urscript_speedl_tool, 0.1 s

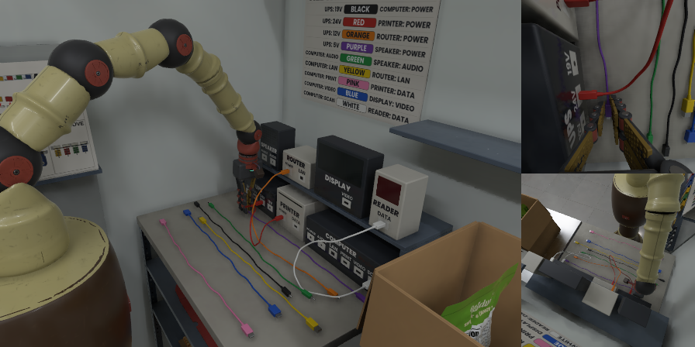R -48 640 1197, -4 100 6, -85 -1 -53, 12. Base. Camera 660, 0 40 92, 100 0 0

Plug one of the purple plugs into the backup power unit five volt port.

speedl(in_tool([0.000, 0.000, 0.000, 0.00, 0.00, 0.00]), a=5)
rq_move(255)
set_base([0.000, 0.000, 0.00])
